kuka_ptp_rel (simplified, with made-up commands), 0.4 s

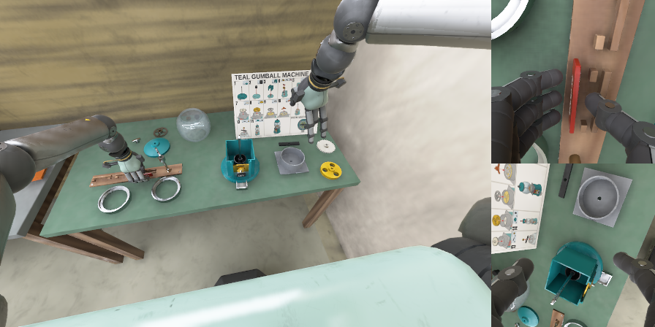R joints 128 47 -122 109 -69 4 -46, 588 -278 338, 35 -3 -94, -91 -27 -33, 78, tips 0 -49 145, 23 102 129, 0 47 147, -23 102 129. L joints 82 31 -119 49 -56 14 -63, 660 371 31, 7 0 -100, 100 4 7, 22, tips 0 21 145, 23 -19 146, 0 -19 147, -23 -19 146. Torso joints 727. Base. Camera 126 -13 726, 59 -10 -80, -17 -99 0

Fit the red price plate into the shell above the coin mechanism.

R: GRIP(78.5)
L: PTP_REL {A1 -0.01, A2 -0.03, A3 -0.02, A4 -0.06, A5 0.01, A6 0.04, A7 -0.01}
L: GRIP(0.0)
L: SET_thumb({thumb_x 0.0, thumb_y -10.4, thumb_z -0.4})
L: SET_index({index_x 0.0, index_y 10.8, index_z -1.5})
L: SET_middle({middle_x 0.0, middle_y 11.9, middle_z -3.0})
L: SET_ring({ring_x 0.0, ring_y 10.7, ring_z -1.4})
